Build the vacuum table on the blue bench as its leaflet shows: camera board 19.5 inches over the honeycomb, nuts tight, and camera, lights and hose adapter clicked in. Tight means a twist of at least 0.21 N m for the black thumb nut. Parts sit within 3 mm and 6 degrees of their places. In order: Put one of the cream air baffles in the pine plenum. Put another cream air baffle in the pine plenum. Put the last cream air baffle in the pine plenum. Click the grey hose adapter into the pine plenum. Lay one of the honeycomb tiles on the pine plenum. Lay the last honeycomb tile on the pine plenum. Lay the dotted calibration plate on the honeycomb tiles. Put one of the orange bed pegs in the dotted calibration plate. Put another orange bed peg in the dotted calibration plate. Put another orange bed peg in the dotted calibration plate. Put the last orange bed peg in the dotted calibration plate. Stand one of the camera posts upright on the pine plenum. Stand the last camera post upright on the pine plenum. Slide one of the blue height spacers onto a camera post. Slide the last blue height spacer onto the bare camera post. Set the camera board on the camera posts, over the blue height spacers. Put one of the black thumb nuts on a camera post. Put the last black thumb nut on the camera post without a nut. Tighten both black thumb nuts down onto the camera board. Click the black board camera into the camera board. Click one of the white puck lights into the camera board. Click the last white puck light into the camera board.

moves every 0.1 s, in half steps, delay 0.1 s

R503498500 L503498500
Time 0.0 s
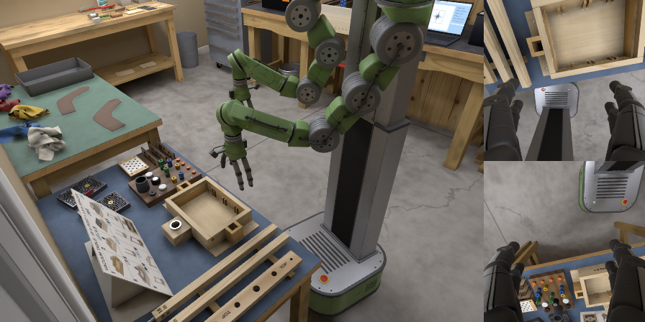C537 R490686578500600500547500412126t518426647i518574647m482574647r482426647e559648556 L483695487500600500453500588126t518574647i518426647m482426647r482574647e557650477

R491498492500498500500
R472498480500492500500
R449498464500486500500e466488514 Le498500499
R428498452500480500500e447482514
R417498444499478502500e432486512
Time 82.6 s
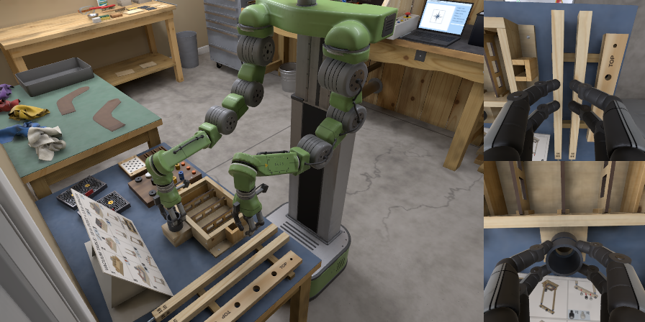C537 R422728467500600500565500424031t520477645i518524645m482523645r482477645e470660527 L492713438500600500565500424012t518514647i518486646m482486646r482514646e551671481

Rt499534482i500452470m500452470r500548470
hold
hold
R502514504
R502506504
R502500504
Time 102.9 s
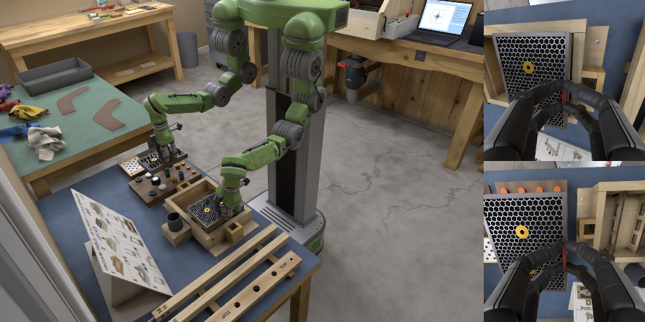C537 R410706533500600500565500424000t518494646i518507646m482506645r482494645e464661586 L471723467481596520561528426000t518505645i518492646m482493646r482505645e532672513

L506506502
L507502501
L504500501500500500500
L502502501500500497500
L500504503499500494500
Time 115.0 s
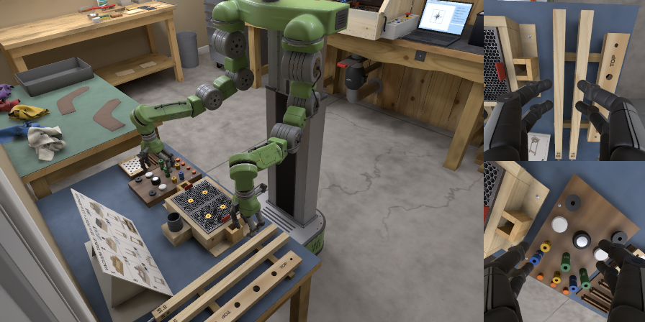C537 R393721542506600498402506517106t519439647i518561647m482561647r482439647e454663585 L491713438500600500565500424036t518526646i518474646m482475647r482526647e530668502

R403500589501442506500i500501500
R404498587501442506500
R406500589499442507500
R407504587499442507500
R412512581501446506500
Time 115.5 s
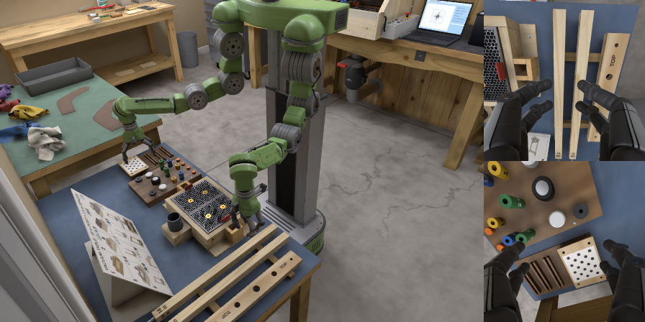C537 R366722566503600500407502463115t519434647i518565647m482564647r482436647e438664590 L491713438500600500565500424036t518526646i518474646m482475647r482526647e530668502

R435536558499462504500
R461560536499476504500
R485558516
R497542503
R503522500
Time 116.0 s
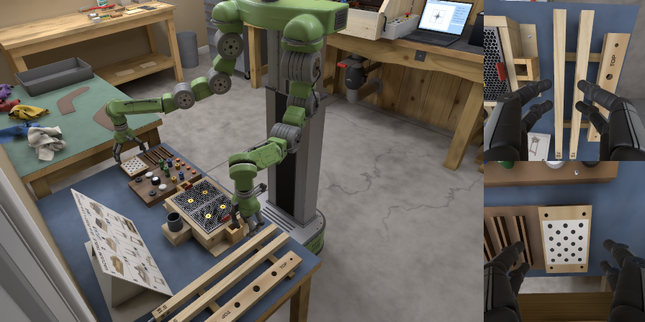C537 R351731580501600499423501436115t519434647i518565647m482564647r482436647e426664594 L491713438500600500565500424036t518526646i518474646m482475647r482526647e530668502

R504506498500500503500
hold
hold
hold
hold
R500512500e493486497
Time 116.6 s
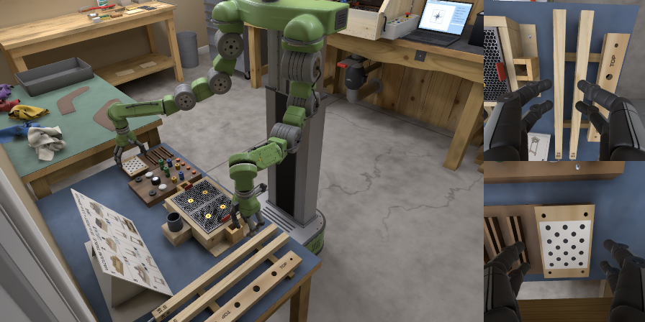C537 R351735580500600499423499436115t519434647i518565647m482564647r482436647e427666594 L491713438500600500565500424036t518526646i518474646m482475647r482526647e530668502

R497526500
R498532499
R500532500
R500524500
R503520500
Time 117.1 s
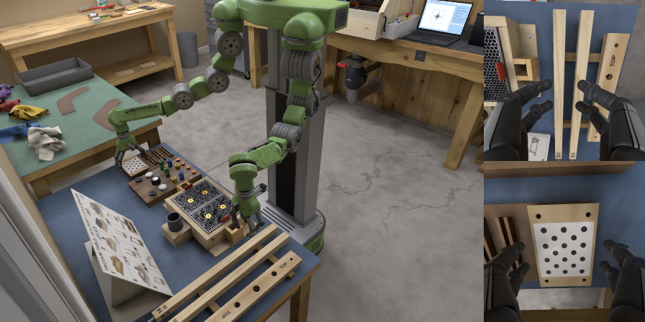C537 R350742579500600499423500436115t519434647i518565647m482564647r482436647e425664593 L491713438500600500565500424036t518526646i518474646m482475647r482526647e530668502

R503510500
hold
hold
Rt500503500i500498500m500499500r500502500
Rt500505500i500495500m500493500r500507500
Rm500491500r500504500
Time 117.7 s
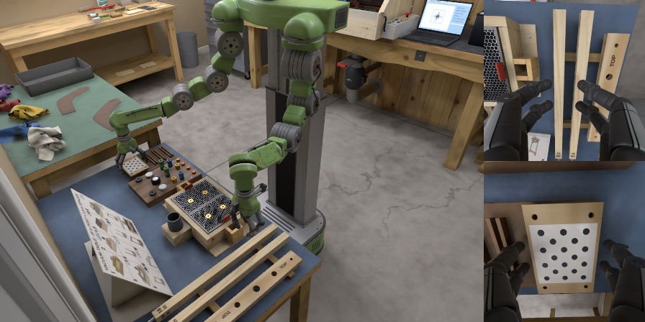C537 R351745579500600499423500436114t519435647i518565647m482564647r482436647e425665593 L491713438500600500565500424036t518526646i518474646m482475647r482526647e530668502

Rt500503500i500496500m500497500r500504500
Rt500502500i500495500m500497500r500504500
hold
Rt500502500i500496500
Rt500503500r500499500
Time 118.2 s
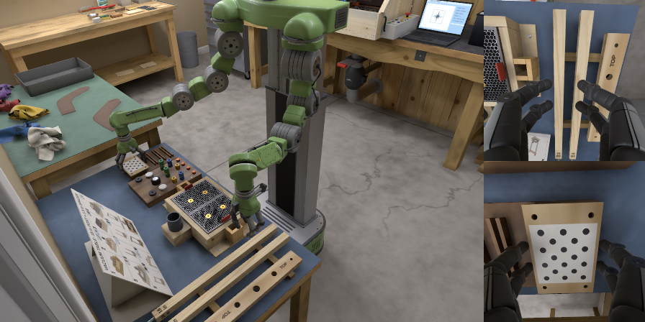C537 R351745579500600499423499436100t519441647i518557647m482557647r482443647e425665593 L491713438500600500565500424036t518526646i518474646m482475647r482526647e530668502

Rt500500499i500499500m500500499r500501500
Rt500508501i500485501m500486501r500515501
Rt500521500i500466498m500467498r500534498
Rt500530499i500455494m500455495r500546494
R502494501t500525499i500462496m500463496r500540496
R502476501t500520500i500469498m500470498r500532498
R503454500t500514501i500477500m500478500r500524500
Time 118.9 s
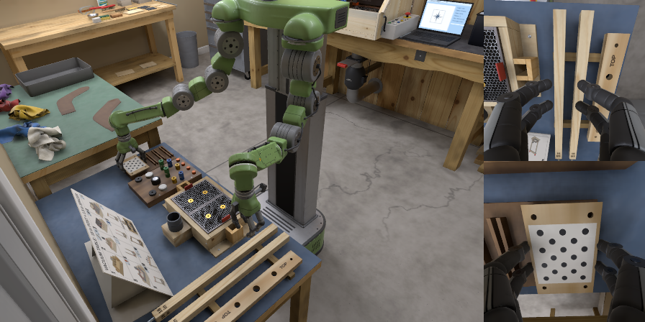C537 R351744580500600499423500436094t519444647i518554647m482554647r482444647e425665593 L491713438500600500565500424036t518526646i518474646m482475647r482526647e530668502

R503428500t500509501i500484501m500485501r500518501
R508412496t500506501i500489501m500490501r500513501
R523410480t500504501i500492501m500493501r500509501
R543422463t500502500i500494500m500495500r500507500e531492487
R561452446t500502500i500495501m500496501r500506501e542506483
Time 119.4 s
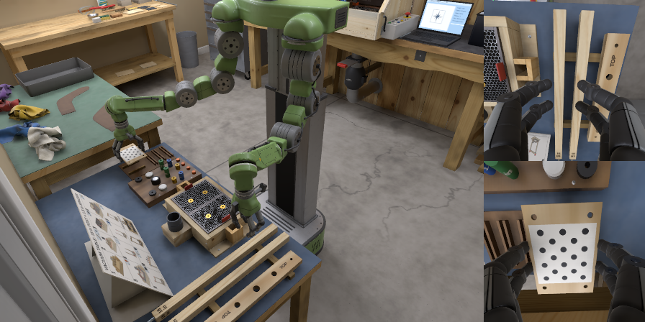C537 R354724577499600499423499436096t519443647i518555647m482555647r482444647e429662593 L491713438500600500565500424036t518526646i518474646m482475647r482526647e530668502

R573480435t500505500i500491501m500492501r500510501
R579496430i500490501m500491501r500512501
R579500430t500508501i500486501m500486501r500516501
R580502429t500510500i500483500m500483500r500518500
R580502429t500510501i500482500r500519501
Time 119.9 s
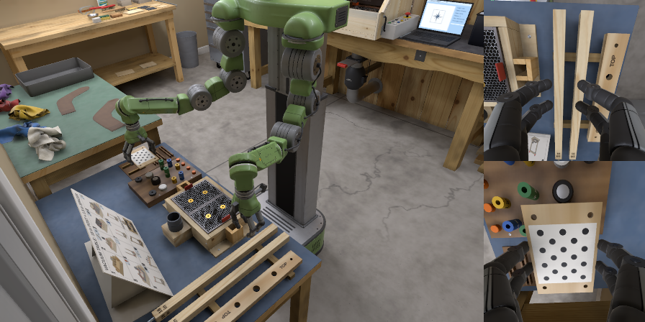C537 R373720559499600500423499436096t519443647i518555647m482555647r482444647e444664589 L491713438500600500565500424036t518526646i518474646m482475647r482526647e530667502

R580500429
R580500429t500509501i500485501m500486501r500517501
R579502430t500508501i500487501m500488501r500515501
R579502430t500506501i500489501m500490501r500513501
R579500430i500490501m500490501r500512501e527502486
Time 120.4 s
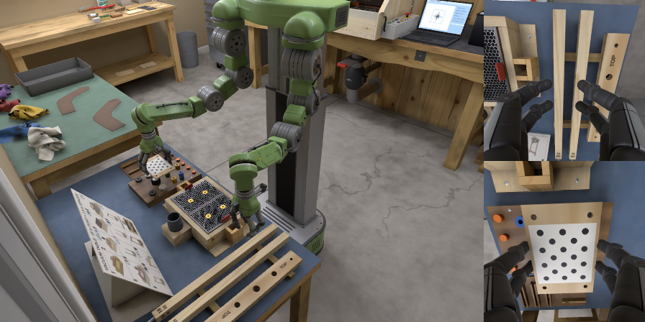C537 R395720539499600500423499436095t519443647i518555647m482555647r482444647e456665586 L491713438500600500565500424036t518526646i518474646m482475647r482526647e530667502

R578500432e523504485
R567500439i500488500m500489500r500514501
R556500450t500508500i500486500m500487500r500516501
R543500463t500509500i500484500m500485500r500517501
R530500475i500486501m500486501
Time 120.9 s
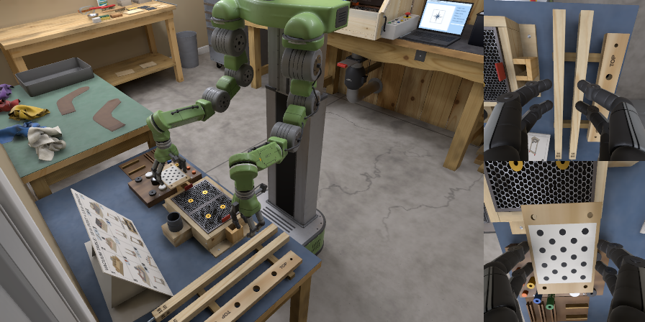C537 R413720523499600500423499436095t519443647i518554647m482555647r482444647e463665582 L491713438500600500565500424036t518526646i518474646m482475647r482526647e530668502

R516498490t500507501i500488501m500488501r500514501
Rt500505501i500490501m500491501r500512501
R500500503t500504501i500491501m500492501r500511501
Rr500510501
Rt500506501i500489501m500490501r500513501
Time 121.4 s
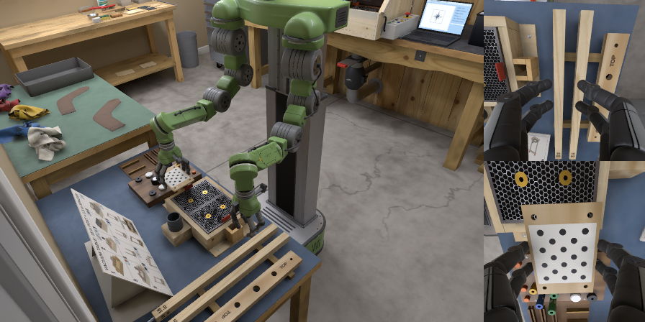C537 R416721520500600499423499436096t519443647i518555647m482555647r482444647e464665581 L491713438500600500565500424036t518526646i518474646m482475647r482526647e530668502

Rt500508500i500486500m500487501r500515501
Rt500509500i500484500m500485501r500517501 B499503500
B498513500
B496526500
Rt500507501i500487501m500488501r500515501 B494538501
Rt500506501i500489501m500489501r500514501 B492547501
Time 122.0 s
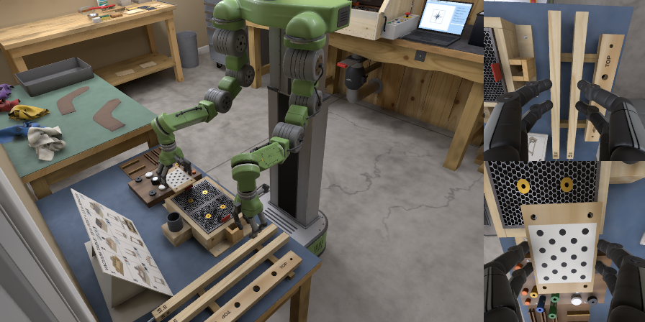C537 R419721518500600499423500436095t519443647i518554647m482555647r482444647e468665577 L494712435501600499565499424036t518526646i518474646m482475647r482526647e534668499

Ri500490501m500490501r500512501 B491553501
Rt500505501m500491501 B491554501
Rt500506500i500489500m500490500r500513501 B492551501
Rt500507500i500487500m500488500r500514501 B493544501
Rt500508500i500485500m500486500r500517501 B494535501
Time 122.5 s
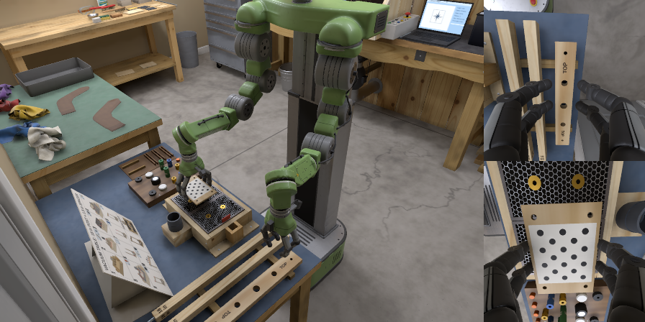C537 R442720498500600500424499435096t519443647i518555647m482555647r482444647e489665559 L518713416500600500565500424036t518526646i518474646m482475647r482526647e556668481

Ri500486501m500487501r500516501 B496523500
Rt500505501i500490501m500491501r500512501 B499511500
Rt500504501i500492501m500493501r500510501
Rt500503501i500493501m500494501r500509501
Rt500504501i500492501m500492501r500510501
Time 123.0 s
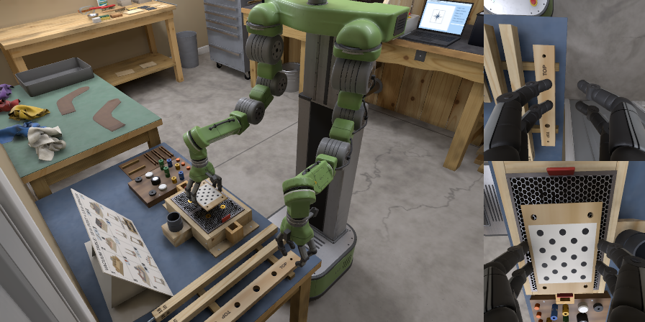C537 R450721490500600500424499435096t519443647i518555647m482555647r482444647e498665551 L526713409500600500565500424036t518526646i518474646m482475647r482526647e564667473

Rt500507501i500487501m500488501r500514501
Rt500509501i500484501m500485501r500517501
Rt500510500i500482500m500483500r500519500
hold
hold
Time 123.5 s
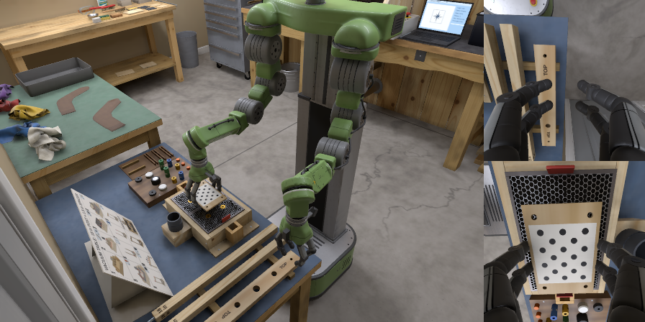C537 R450721491500600499424499435095t519443648i518555647m482555647r482444647e498665552 L526713409500600500565500424036t518526646i518474646m482475647r482526647e564668473

Rt500509500i500485500m500486500r500517501
R500500503t500507501i500488501m500489501r500514502
R501516506t500505501i500490501m500491501r500512502
R499536507500502500500t500503501i500492501m500493501r500510501
R501540506t500504501m500492501r500511501
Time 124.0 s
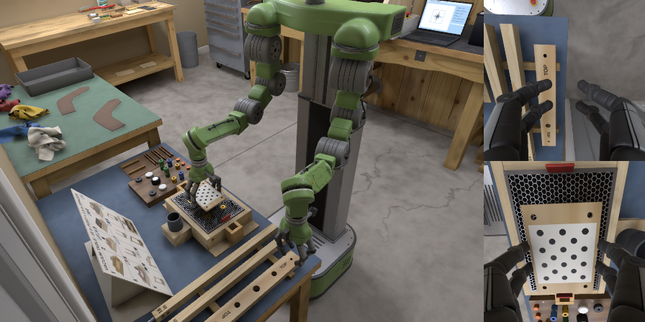C537 R450722491500600500424500435096t519443647i518555647m482555647r482444647e498666552 L526713409500600500565500424036t518526646i518474646m482475647r482526647e564668473

R499534504t500507501i500487501m500488501r500515501
R500518503t500511500i500483500m500483500r500519500
R500504503t500512500i500480500m500481500r500522500
hold
Rt500510500i500482500m500483500r500519500
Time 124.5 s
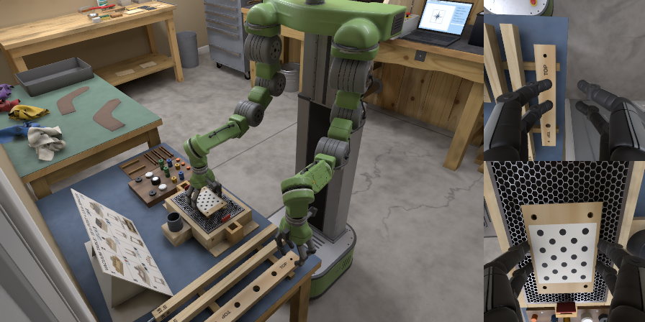C537 R449730492500600500423500436095t519444647i518555647m482555647r482444647e498668552 L526713409500600500565500424036t518526646i518474646m482475647r482526647e564668473

Rt500508501i500486501m500486501r500516501
R503502500t500506501i500487501m500488501r500514501
R503506500t500505501i500489501m500490501r500513501
R502508501r500512501
R502506501t500506501m500489501r500514501
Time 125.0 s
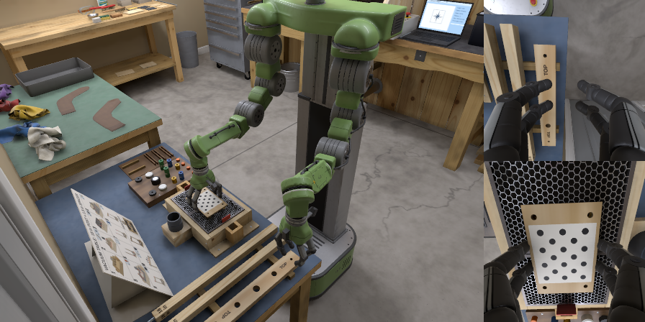C537 R450731492500600500423500436096t519443647i518555647m482555647r482444647e498669552 L526713409500600500565500424036t518526646i518474646m482475647r482526647e564668473

Rt500508500i500487500m500487500r500515500
R502502501i500486500r500516500
Rt500509500i500484500m500485500r500518500
Rt500508501i500486501m500487501r500516501
Rt500504501i500491501m500492501r500511502
R499500502t500503501i500494501m500494501r500509502
R497502503t500502500i500495500m500495500r500508501
Rt500504500i500492500m500492501r500511501
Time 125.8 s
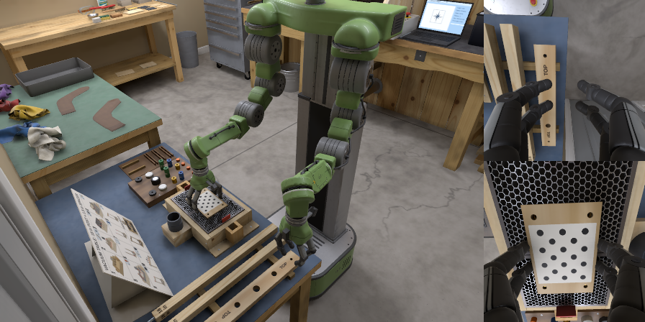C537 R450731491500600500423500436096t519443647i518555647m482555647r482443647e498669552 L526713409500600500565500424036t518526646i518474646m482475647r482526647e564668473

Rt500509501i500486501m500486501r500518501
Ri500485501
Ri500487501m500487501r500517501
Rt500506501i500490501m500490501r500513501
Rt500502500i500496500m500496500r500505500
Rt500499500i500501500m500501500r500499500
Rt500499500i500501500m500501500
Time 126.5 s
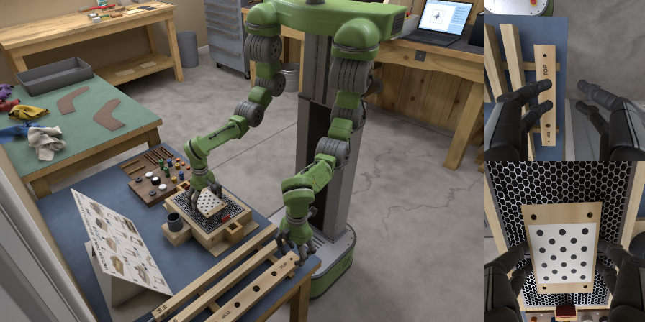C537 R449731492500600500423500436097t519442647i518555647m482555647r482443647e498669552 L526713409500600500565500424036t518526646i518474646m482475647r482526647e564668473

Rt500498500i500502500m500502500r500498500
Rt500498500i500502500m500502500r500497500
Rt500495500i500507500m500506500r500494500
Ri500508500m500507500r500492500
Ri500506500r500491500
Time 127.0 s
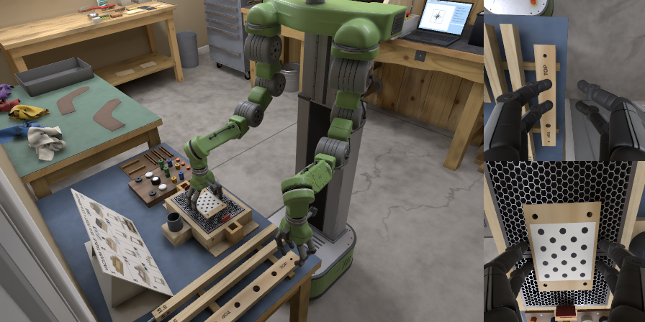C537 R449731492500600500423500436106t519438647i518560647m482560647r482439647e498669552 L526713409500600500565500424036t518526646i518474646m482475647r482526647e564668473

Rm500504500r500493500
R502498501r500497500
R502490501t500500499r500502500
R500480503
R500478503m500499500r500504500
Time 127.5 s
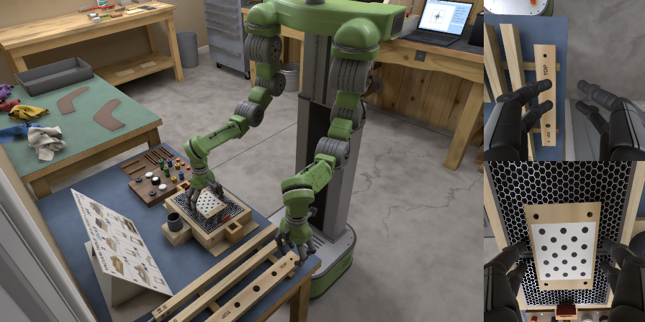C537 R450730492500600500423500436112t519436647i518564647m482565647r482433647e498669552 L526713409500600500565500424036t518526646i518474646m482475647r482526647e564668473

R502482501
R502488501r500502500
hold
hold
R494486508500496500500t500502501i500499500m500499500r500501500
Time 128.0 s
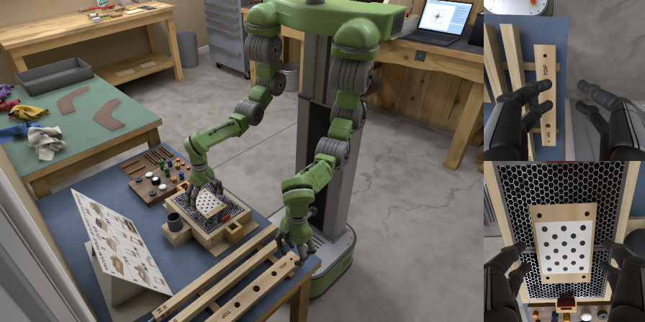C537 R450727492500600500423500436112t519436646i518564647m482564647r482436647e498667552 L526713409500600500565500424036t518526646i518474646m482475647r482526647e564668473

R482472519498488499500t500507501i500493500m500493500r500507500
R461478543497472497500t500511501i500489500m500489500r500511500
R441494568497456497500t500510500i500489500m500489500r500511500
R433502587498446496500t500507500i500489500m500489500r500511500
R435502600498444496500i500489500m500489500r500511500
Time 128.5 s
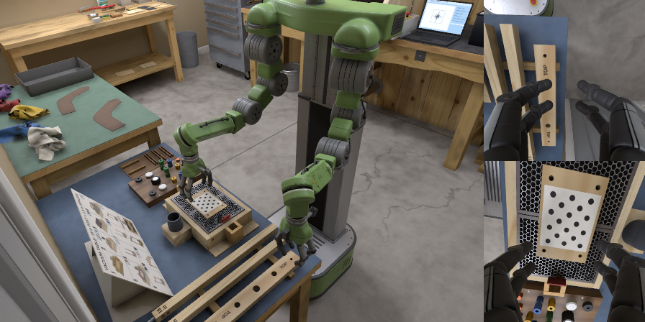C537 R440723503502600498442499418090t519447647i518553647m482554647r482447647e496667555 L526713409500600500565500424036t518526646i518474646m482475647r482526647e564668473

R446500605498446496500t500504500i500489500m500489500r500511500
R459500611500448497500t500505500i500489500m500489500r500511500e492516529 Le498498499
R480500615500452497500t500508500i500488500m500488500r500512500
R500500615501454496500t500508500i500488500m500488500r500512500
R517500613503456497500t500509500i500488500m500488500r500512500
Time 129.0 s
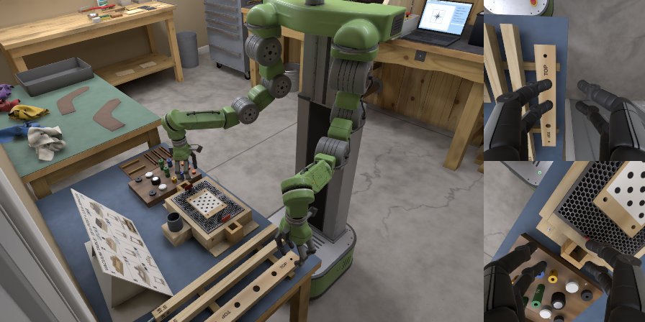C537 R429724532508600497488498401066t519455647i518537647m482537647r482463647e494671564 L526713409500600500565500424036t518526646i518474646m482475647r482526647e564667473

R526504608503458497500t500509500i500488500m500488500r500512500
R525520584503468497500t500512500i500494500m500493500r500506500
R518536558504480498500t500512500i500494500m500494500r500506500
R509540530503490500500t500513500i500496500m500496500r500504500
R504534508t500510497i500483495m500483495r500517495
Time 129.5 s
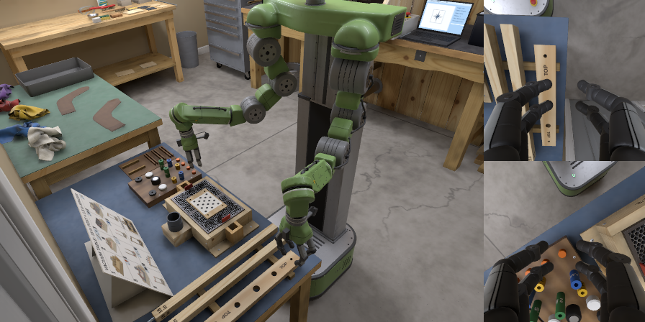C537 R434729555510599501517499402038t519471647i518525647m482524647r482475647e502675571 L526713409500600500565500424036t518526646i518474646m482475647r482526647e564667473

R502520501t500503500i500498500m500498500r500502500
Rt500501500i500501500
Rt500500501
hold
R500502500
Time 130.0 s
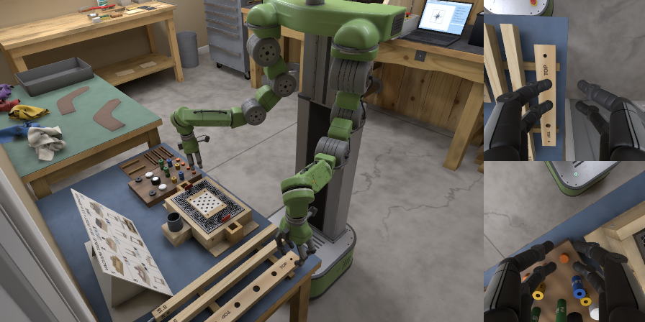C537 R434733555510599501518499402027t519478647i518521646m482521647r482479647e503677571 L526713409500600500565500424036t518526646i518474646m482475647r482526647e564667473

R499518502
R499534502
R499536502
R502530501
R502516501
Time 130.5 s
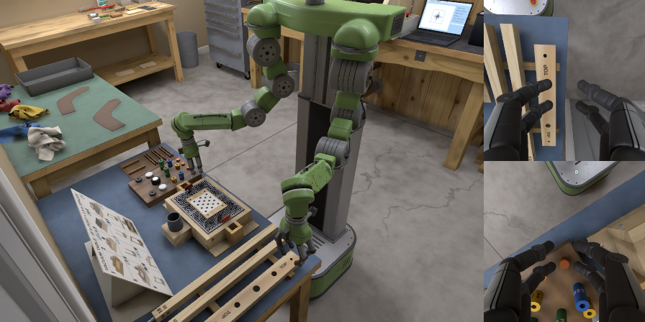C537 R433740555510599501518500402028t519478647i518521646m482521647r482478647e502679571 L526713409500600500565500424036t518526646i518474646m482475647r482526647e564667473

hold
R502502501r500499500
hold
Rt500503500i500498500m500497500r500503500
Rt500505500i500496500m500495500r500505500
Rt500505500
Rt500505500i500496500m500495500r500505500
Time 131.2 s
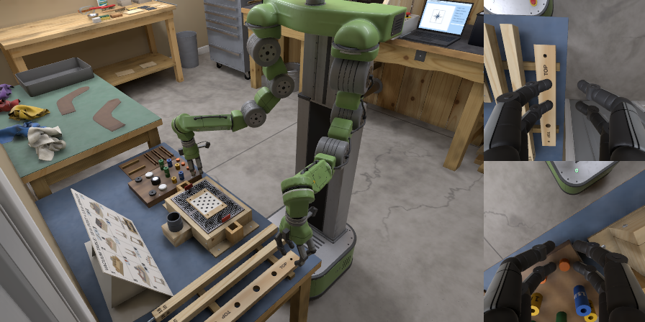C537 R433741555510600501518499402024t519480647i518520646m482520647r482480647e502680571 L526713409500600500565500424036t518526646i518474646m482475647r482526647e564667473

Rt500505500i500496500m500495500r500505500
Ri500496500
Rt500502499i500497499m500496499r500503499
Rt500504498i500493498m500491497r500508497
R503500503t500507496i500489495m500487494r500513494
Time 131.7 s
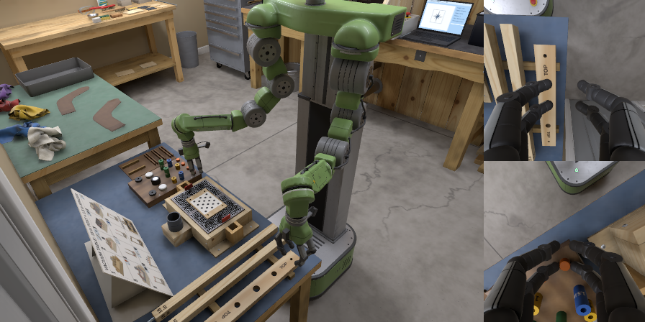C537 R433741555510600501518499402012t519487647i518515646m482516647r482485647e502680571 L526713409500600500565500424036t518526646i518474646m482475647r482526647e564667473

R503480503m500487495
R502456501t500504498i500494497r500512495
R502432501m500488495
R501416496t500499501i500502501m500492497r500508497
R494410469t500496502i500506503m500496499r500503499
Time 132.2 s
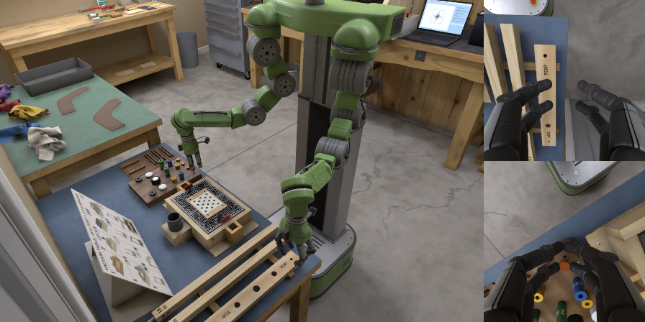C537 R433732556510600501518499402000t519493643i518506642m482515646r482486646e503677571 L526713409500600500565500424036t518526646i518474646m482475647r482526647e564667473

R489418437t500496502
R488448406t500499500i500501500m500492497r500508497
R492480386t500504498i500493497m500487495r500513495
R506494377t500505498
R526496378i500495498
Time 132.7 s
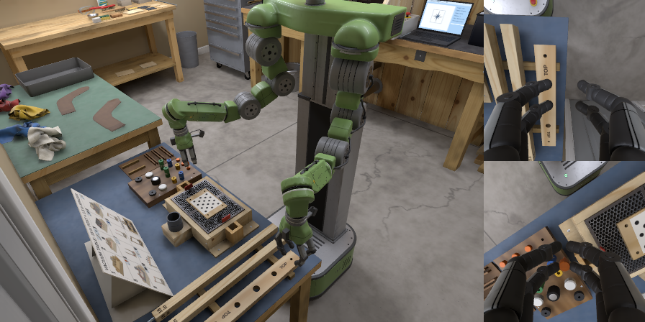C537 R431716536510599502518500402003t519490644i518509644m482515646r482485646e495666565 L526713409500600500565500424036t518526646i518474646m482475647r482526647e564667473

R543498383
R553498386t500496502i500506502m500497499r500503499
R557498387
R557498387t500497501i500504501m500494498r500505498
R559500388t500503499i500496499m500489496r500511496
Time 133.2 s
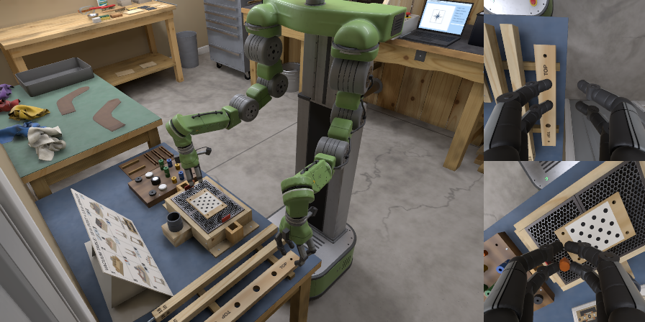C537 R442716504510600502518501402004t519490645i518509644m482515646r482485646e493663554 L526713409500600500565500424036t518526646i518474646m482475647r482526647e564667473

R556500391t500505497i500493497m500487495r500513495
R550506406
R540512427t500502499
R523524459t500498501i500502501m500492497r500508497
R508530486t500495502i500506503m500496499r500503499
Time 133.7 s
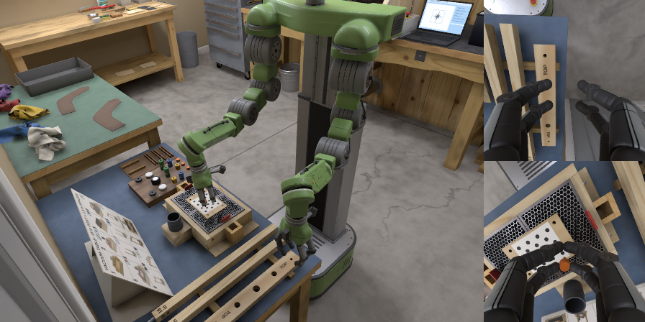C537 R456717477510599502518501402000t519493643i518506642m482515646r482486646e492660540 L526713409500600500565500424036t518526646i518474646m482475647r482526647e564667473

R501520498t500496502
Rt500501500i500501500m500492497r500508497
Rt500505498i500493497m500487495r500513495
R500500503e498508499 Le498498499
Ri500495498
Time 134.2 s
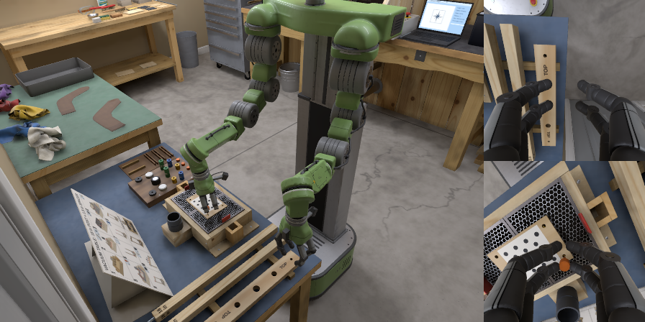C537 R457721475510599502518500402002t519491644i518509644m482515646r482485646e493662539 L526713409500600500565500424036t518526646i518474646m482475647r482526647e564667473

hold
Rt500496502i500506502m500497499r500503499
hold
R500502503498498499500t500497501i500504501m500494498r500505498
R499504504t500503498i500496498m500489495r500511496
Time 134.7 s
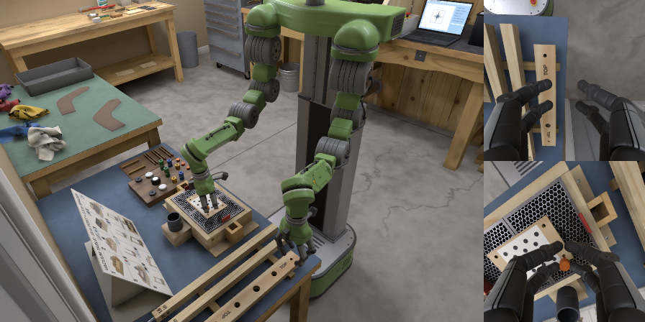C537 R457722475510599501518500402004t519490645i518509644m482515646r482485646e493662539 L526713409500600500565500424036t518526646i518474646m482475647r482526647e564667473

R499504504498500499500t500505498i500493497m500487495r500512495
R500504503
Ri500497499
R502502501r500512496
R502502501t500495501i500506502m500497499r500503499
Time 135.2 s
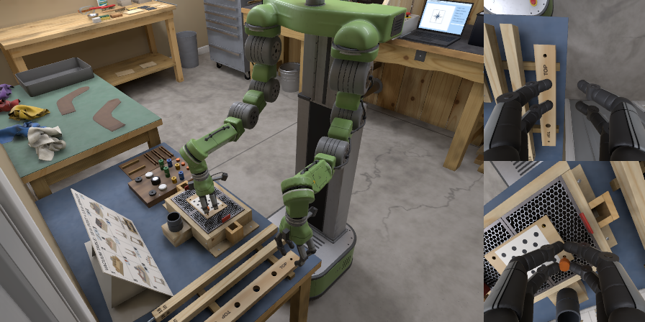C537 R457723475511599500518498402000t519493644i518506642m482514646r482486646e492663539 L526713409500600500565500424036t518526646i518474646m482475647r482526647e564667473

R502502501
R500504503t500497501i500504501m500495498r500506498
R500506503t500503499i500496499m500489496r500511496
Rt500506498i500493497m500488495r500513495
Ri500493498
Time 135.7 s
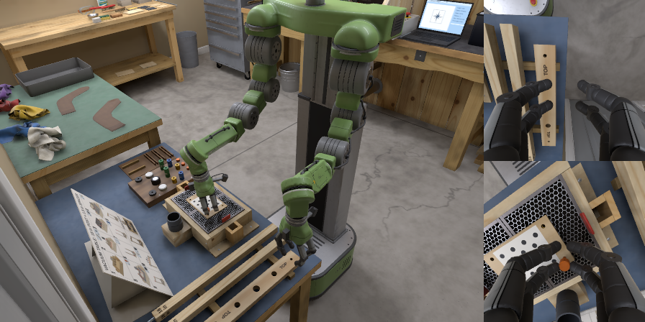C537 R457724475511599501518499402005t519489645i518510644m482515646r482485646e492664539 L526713409500600500565500424036t518526646i518474646m482475647r482526647e564667473

Ri500496499
Rt500501500
Rt500495502i500506502m500497499r500503499
R502500501
Rt500498501i500504502m500495499r500505499
R502502501t500504498i500496498m500489496r500511496
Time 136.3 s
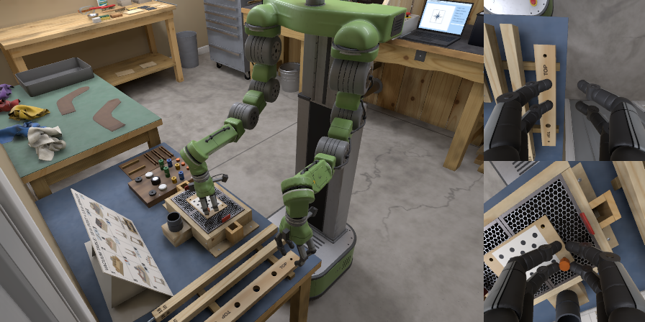C537 R457725475511599500518498402006t519489645i518510644m482515646r482485646e492664539 L526713409500600500565500424036t518526646i518474646m482475647r482526647e564667473

Ri500493497m500487495r500513495
R500502503t500504498
R500504503i500497499
R500510503
R502514501t500499501i500502501m500492497r500508497
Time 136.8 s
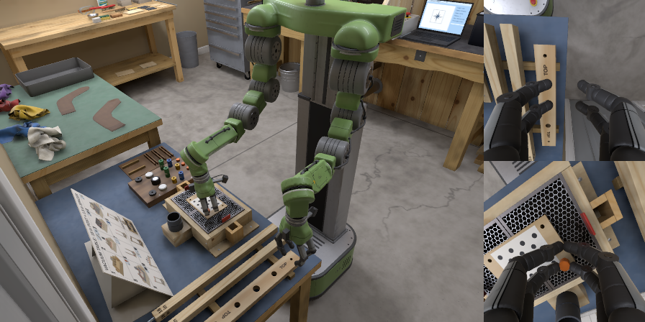C537 R457726475511599500518498402000t519492643i518506643m482514646r482486646e492664539 L526713409500600500565500424036t518526646i518474646m482475647r482526647e564667473

R502514501t500496502i500506502m500497499r500503499
R500512503t500497501i500504501m500495498r500505498
Rt500502499i500498499m500490496r500510496
Rt500504498i500494498m500488495r500512495
hold
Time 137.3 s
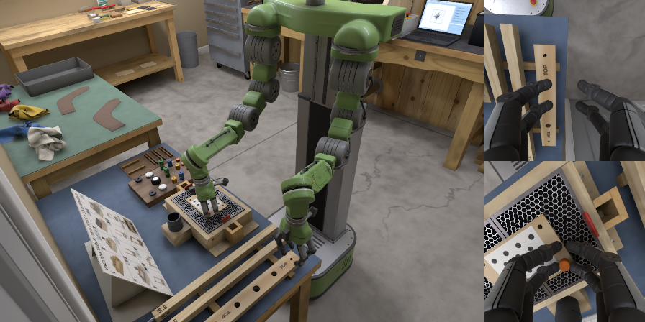C537 R457729475511599501518499402002t519491644i518509643m482515646r482486646e492666539 L526713409500600500565500424036t518526646i518474646m482475647r482526647e564667473

R502500501m500488496r500512496
Ri500498499
Rt500498501i500502501m500493498r500507498
Rt500491503i500510503m500501500r500499500
Rt500486503i500515504m500507501r500493501
